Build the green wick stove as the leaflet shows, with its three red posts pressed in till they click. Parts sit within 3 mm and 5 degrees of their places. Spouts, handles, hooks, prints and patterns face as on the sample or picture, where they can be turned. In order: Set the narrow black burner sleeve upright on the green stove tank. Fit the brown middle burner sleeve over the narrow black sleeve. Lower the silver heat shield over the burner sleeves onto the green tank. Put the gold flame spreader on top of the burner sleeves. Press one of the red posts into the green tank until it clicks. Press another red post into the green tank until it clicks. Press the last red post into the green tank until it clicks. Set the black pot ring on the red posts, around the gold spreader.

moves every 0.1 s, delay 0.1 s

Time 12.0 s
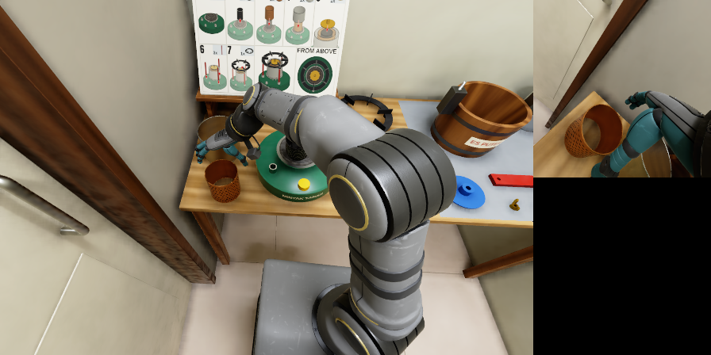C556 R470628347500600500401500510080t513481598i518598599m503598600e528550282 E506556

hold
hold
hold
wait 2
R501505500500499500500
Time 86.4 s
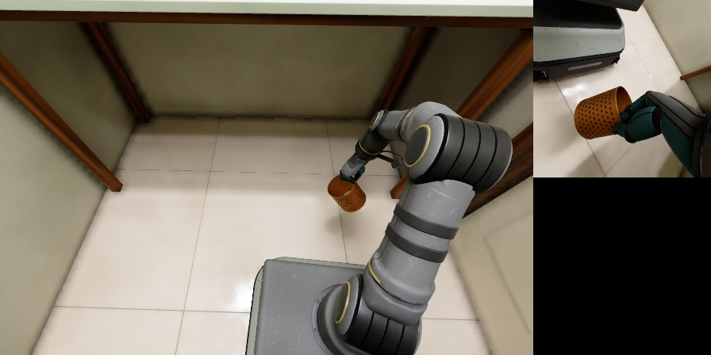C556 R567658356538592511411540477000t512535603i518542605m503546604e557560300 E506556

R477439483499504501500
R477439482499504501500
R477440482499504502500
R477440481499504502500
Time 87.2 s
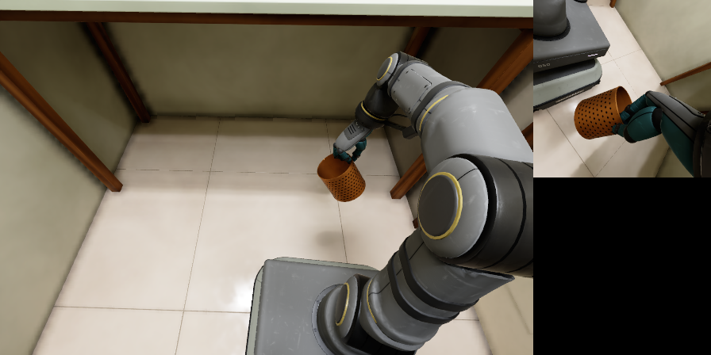C556 R550615342536593506408537486000t512535603i518542605m503546604e545545273 E506556

R477441478499504501500
R478442477499504502500
R479444477499504502500
R481448479499503502500
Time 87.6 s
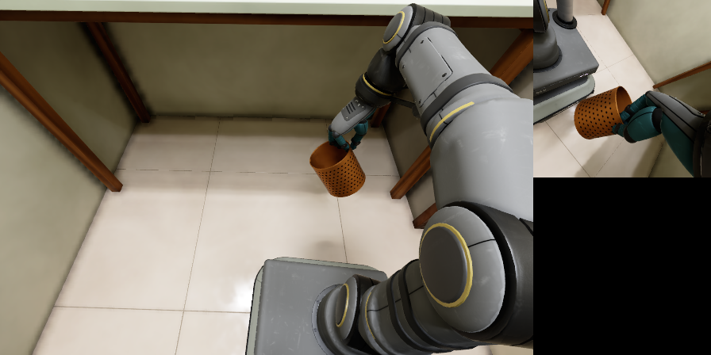C556 R542594334535593504407536490000t512535603i518542605m503546604e541544261 E506556

R484459484499502501500
R489471489499502501500
R494485494
hold
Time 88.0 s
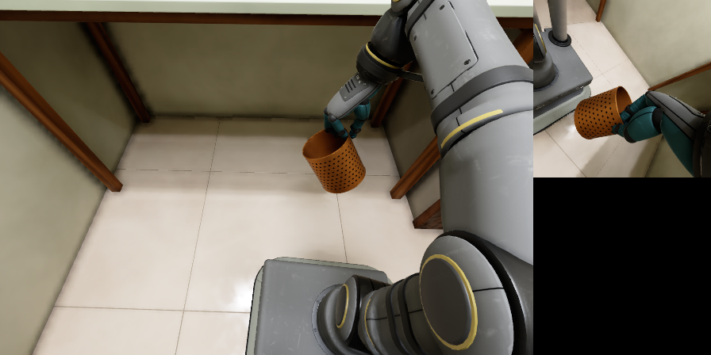C556 R536581328534594503406534493000t512535603i518542605m503546604e539544256 E506556

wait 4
R501500500
hold
R501500500
hold
hold
hold
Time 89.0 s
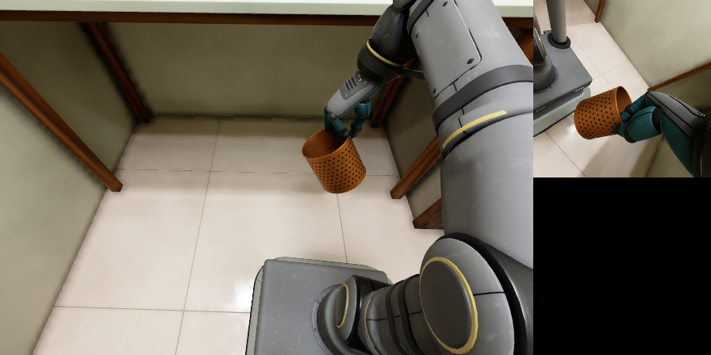C556 R536580328534594502406534493000t512535603i518542605m503546604e539544256 E506556

R501496500e501497499
R501493500e501493499
R500488501e501488499
R500485501e500485500
R500481501e500481500
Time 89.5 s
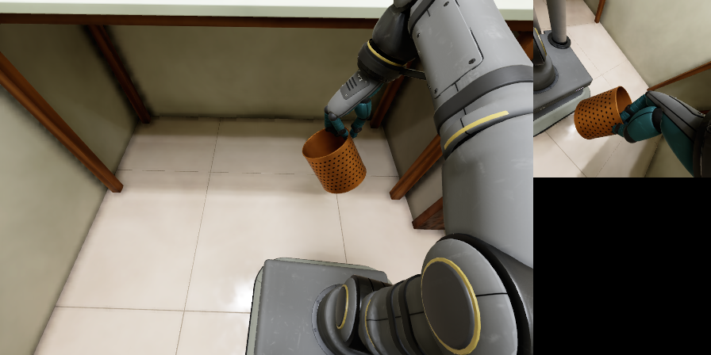C556 R536580328534594502406534493000t512535603i518542605m503546604e540544256 E506556

R501477500e500478499
R501473500t507529483i497476486e500475500
R501470500e500474500
R500468500e500474501
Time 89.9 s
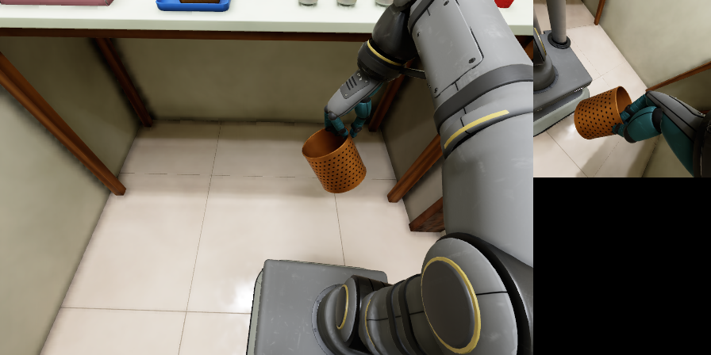C556 R536580328534594502406534493000t512535603i518542605m503546604e540544256 E506556

R500471501e500474500
R500472501e500474500
R501474501e500474499
R500474500e500474499
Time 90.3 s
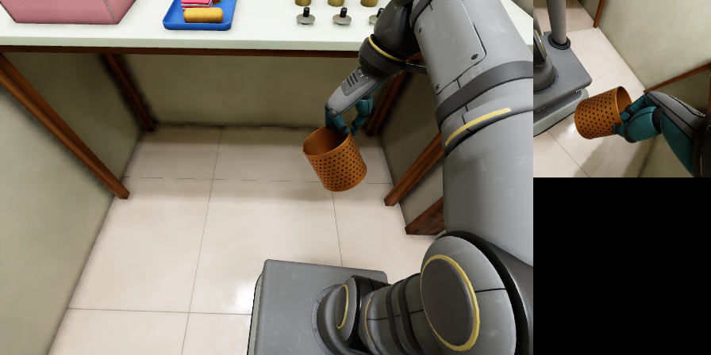C556 R536578328534594502406534493000t512535603i518542605m503546604e540544256 E506556

R500475500e500474499
R500474500e500474499
R501473501e500474500
R501472501e500474500
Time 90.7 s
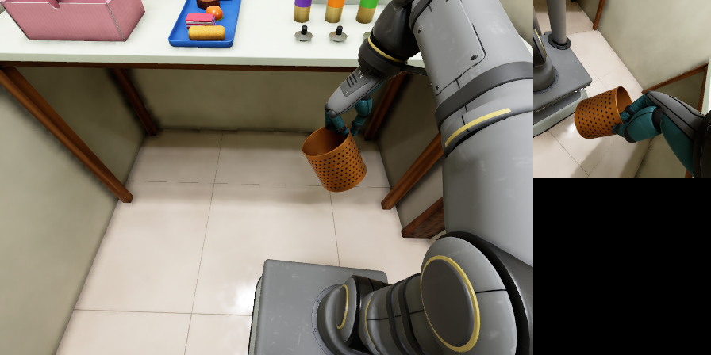C556 R536579328534594502406534493000t512535603i518542605m503546604e540544256 E506556

R501473501e500474500
R500473500e500474499
R500474500e500474499
R500473500e500474499
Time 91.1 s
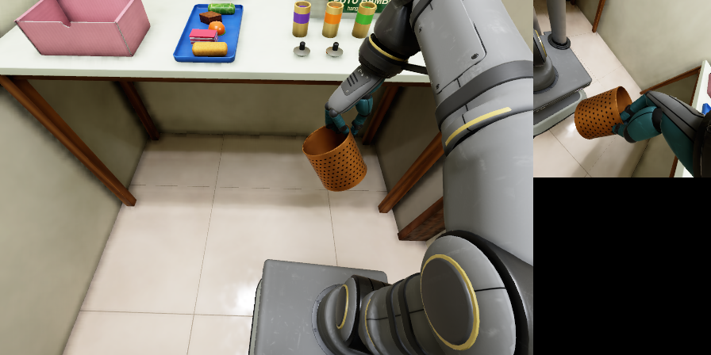C556 R536578328534594502406534493000t512535603i518542605m503546604e540544256 E506556

R501474500e500474499
R501475501e500474499
R501474501e500474500
R500474501e500474500
